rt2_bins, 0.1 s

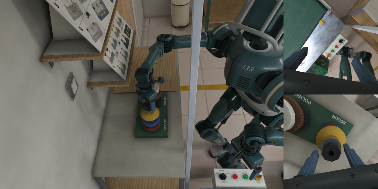R 551 -92 996, -1 0 -100, -27 96 0, 62. L 349 361 1012, 0 0 -100, 0 -100 0, 110. Base. Camera 768 636 1906, -17 -65 -74, -92 38 -12

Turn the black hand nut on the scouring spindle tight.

0 128 128 128 128 128 139 110 128 128 128 128 128 128 0 128 128 128
